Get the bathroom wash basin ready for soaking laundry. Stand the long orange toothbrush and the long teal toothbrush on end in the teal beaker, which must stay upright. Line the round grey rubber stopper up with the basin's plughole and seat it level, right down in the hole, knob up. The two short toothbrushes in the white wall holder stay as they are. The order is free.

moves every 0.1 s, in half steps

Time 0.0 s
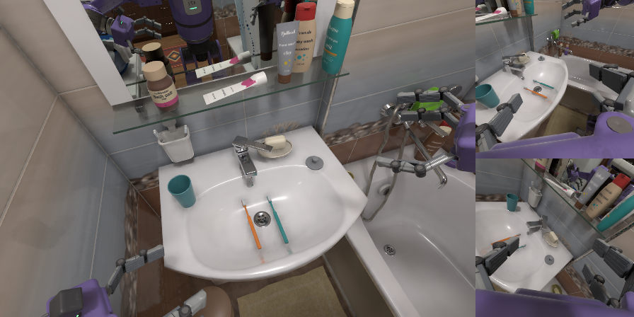C550 R570585334432542560555473580128e675537245 L468597273572542555568475431128e416585156

hold
hold
R502500500
R505500503500502502500
R509500506500504502500
R513500507500506502500
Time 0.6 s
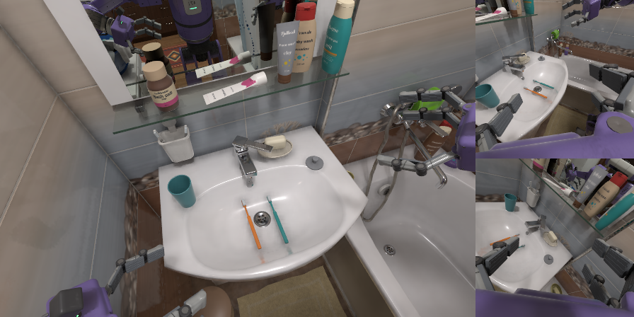C550 R572585335433541562556474578128e675538245 L468597273572542555568475431128e416585156

R517500508497506503500
R518500510497508503500e509516488
R522502513499510506500e509526488
R523502514499510506500e507526489
R525504514496510507500e507524487
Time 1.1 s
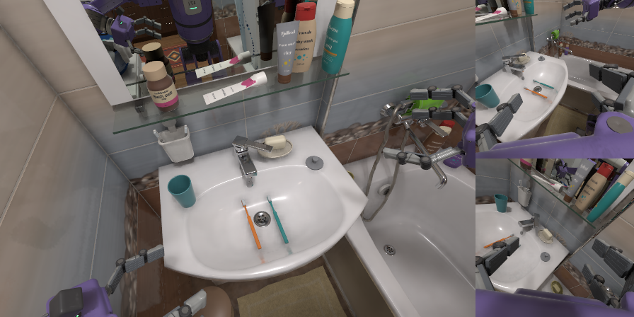C550 R578586338436540566564479574128e677543242 L468597273572542555568475431128e416585156

R525506516496510509500e507530489
R525508516496512509500e509538488
R523508516493512511500e506542491
R521512515493512513500e506544491
R517516516492512515500e503550497
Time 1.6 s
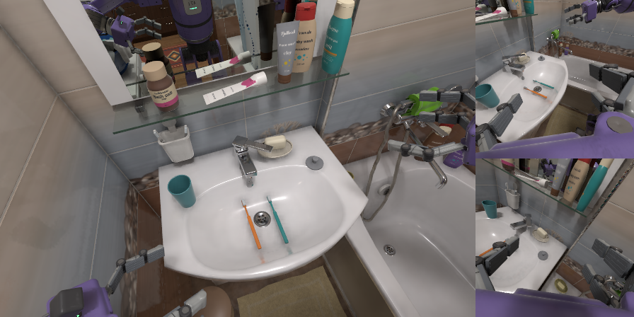C550 R584588343440537571573491567128e679553239 L468597273572542555568475431128e416585156

R510518517492510515500e502552500
R505522515490510516500e501560504
R496524516490508518500e497564505
R488528516489506520500e490568514
R478528515487506520500e490566518
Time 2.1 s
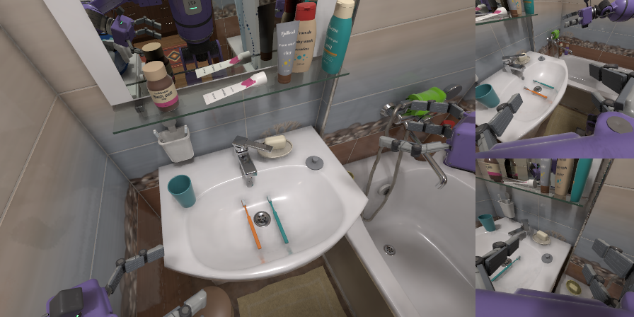C550 R583595348439534572578511561128e678569241 L468597273572542555568475431128e416585156

R466532514485504519500e483566527
R452532513485500519500e477566536
R441534513483498521500e474564541
R434538511479498520500
R422538506475496519500
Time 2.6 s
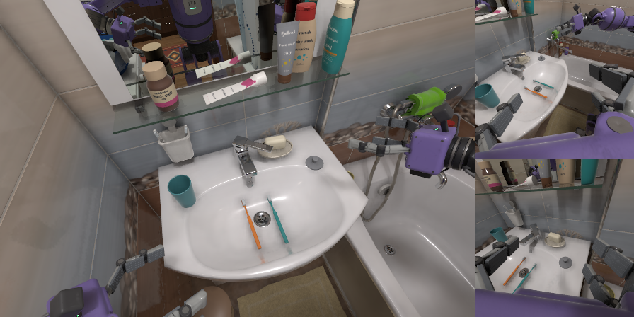C550 R567605351433534566574536557128e671588251 L468597273572542555568475431128e416585156

R415540504472494516500e459546562
R407542501468494513500e455536567
R402544495467492511500e448532570
R399542491466490506500e444526573
R397540484467490502500e441518576
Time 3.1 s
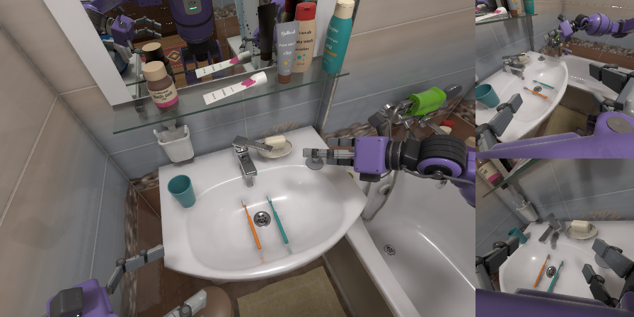C550 R540616350424544548565560547128e657600270 L468597273572542555568475431128e416585156

R395536475467490498500e438508578
R396534469468490497500e434500577
R401530466469488493500e431492576
R406528461472488487500e429486576
R411526458475488484500e427478573
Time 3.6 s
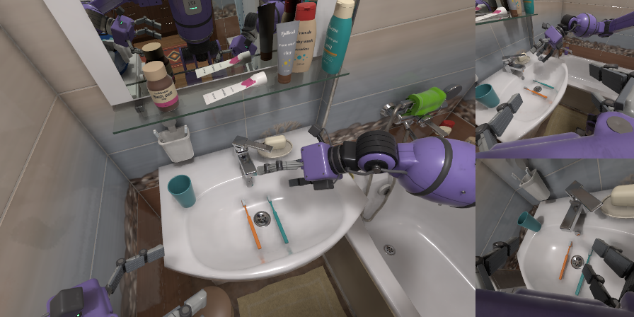C550 R512626340424560525565567536128e638600291 L468597273572542555568475431128e416585156

R420524456480488481500e427470567
R430520459482490479500e426464563
R440520459485492476500e426460559
R450520461490492475500e428456553
R458514468492494473500e429450547
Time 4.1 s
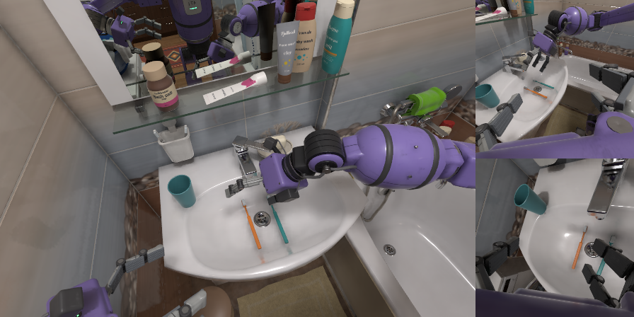C550 R494632329438578510576556533128e617590308 L468597273572542555568475431128e416585156

R468514472494496472500e431448541
R476514478498498473500e434446536
R485512484500498473500e439444531
R492506492503500472500e441444525
R495504497506502475500e444446520
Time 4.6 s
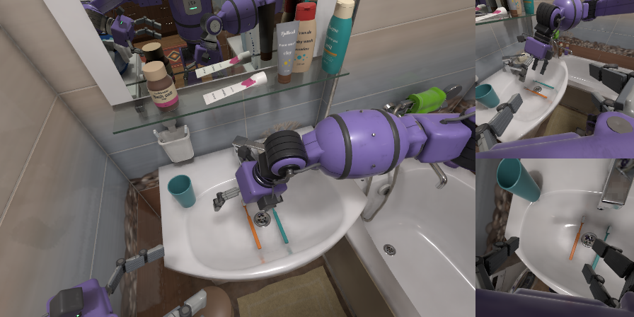C550 R489634325460591510588535533128e600575317 L468597273572542555568475431128e416585156

R500502500507502477500e449446517
R503500503507504477500e452450513
R506496508507504477500e457452508
R508494510509504480500e460456505
R509494512510506484500e466460504
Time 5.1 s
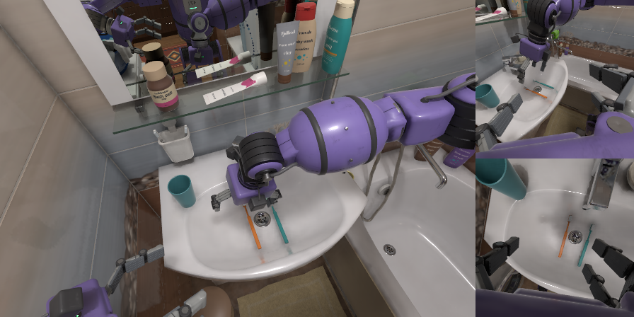C550 R491634327480596519594514531128e587562320 L468597273572542555568475431128e416585156

R507494512508504485500e470464503
R508492510507504487500e473468500
R508490510509504490500e478472499
R506494510506502491500e482478500
R506496508504502493500e486484499
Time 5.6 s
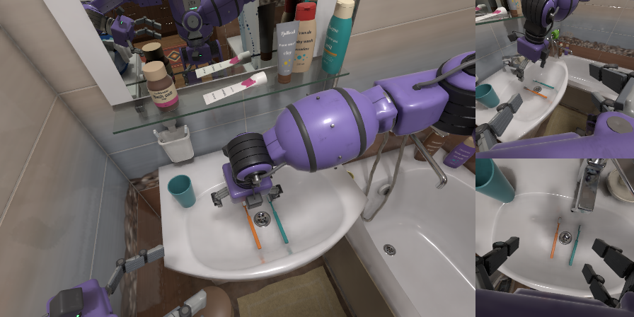C550 R493633329491596525596502529128e581554320 L468597273572542555568475431128e416585156

R503494505503502495500
R501496502
hold
hold
R499512504500500500460
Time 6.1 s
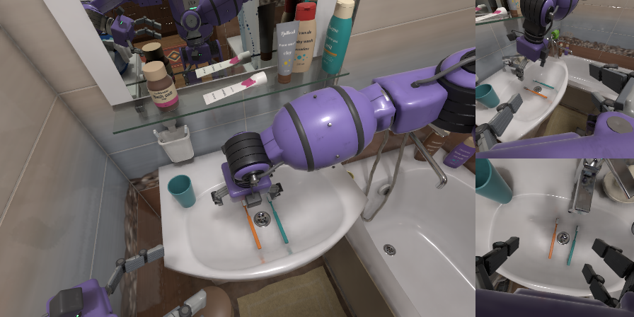C550 R493632330492596527596500528128e579552320 L468597273572542555568475431128e416585156

R498526510500500500460
R496548516500500500460
R494566523
R494578525501500502460
R494578527501500502460
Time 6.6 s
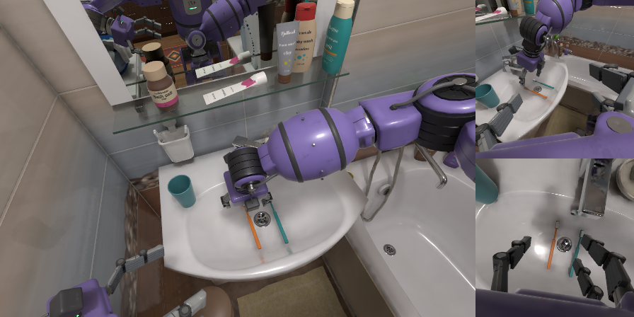C550 R492648336492596527596500528089e577562320 L468597273572542555568475431128e416585156

R494580527502500500460e482544496
R494580527502500500460e481542493
R494574525502498500460
R494564523502498500474
R498554518
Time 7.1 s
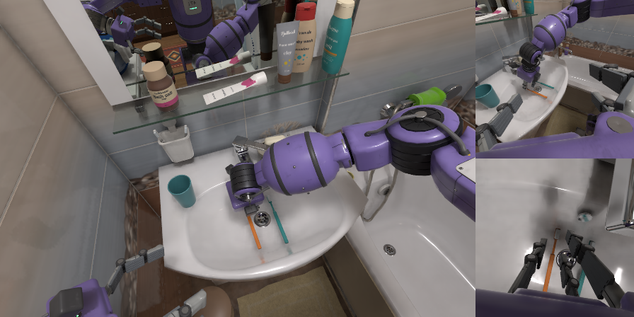C550 R490669342493596527596499529034e572574317 L468597273572542555568475431128e416585156

R497538514
R498522508
R499512504500500502500
hold
R500502500
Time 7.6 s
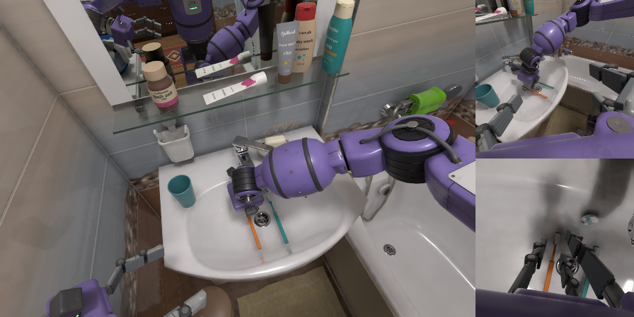C550 R490673344492596527596500529034e570578316 L468597273572542555568475431128e416585156

hold
hold
R500500500500500500466
hold
hold
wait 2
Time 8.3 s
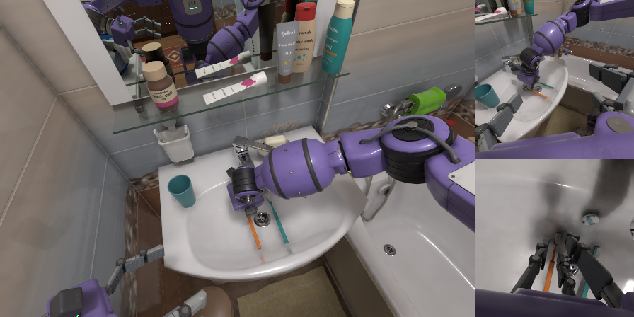C550 R490673344492596527596500529015e570578316 L468597273572542555568475431128e416585156

hold
hold
hold
R500492498502498500500
R501482496503498503500
R502466492506494508500
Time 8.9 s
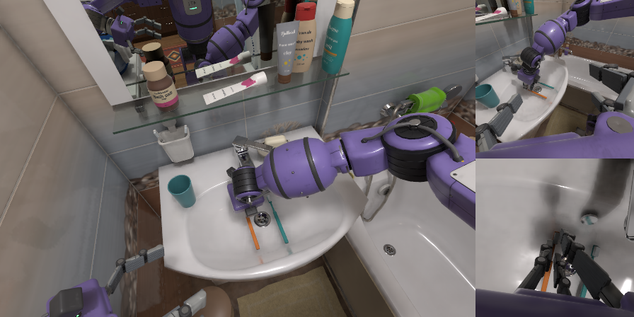C550 R490671344490595528596501529009e572577317 L468597273572542555568475431128e416585156

R501454488508490510500
R496446489509484512500
R490442489508480516500e541466510
R486444490508476518500e541468508
R481446493510472519500e540474503
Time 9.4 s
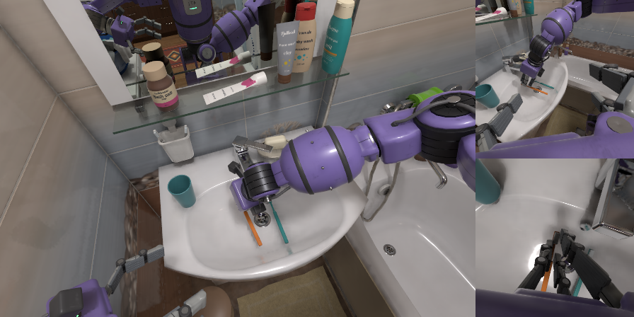C550 R488657341473590534589510545009e583569319 L468597273572542555568475431128e416585156

R479448495510472519500
R479448495510472519500
R479450495510470519500
R477446494510470519500
R479446495508470518500e531476499
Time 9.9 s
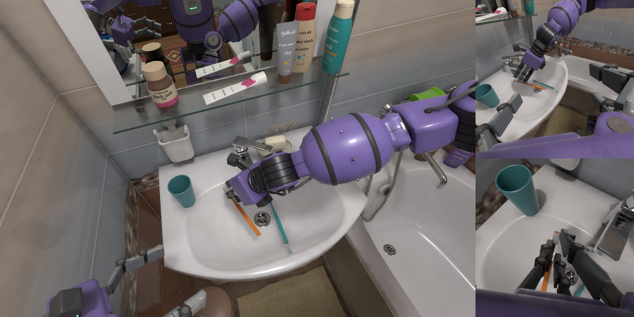C550 R482642339448580531570519569009e593564320 L468597273572542555568475431128e416585155

R479448495508472518500e529476499
R479448493510472519500e525478498
R479448493510470519500e521474499
R479448495510470519500e516468500
R479448493509472521500e510466500
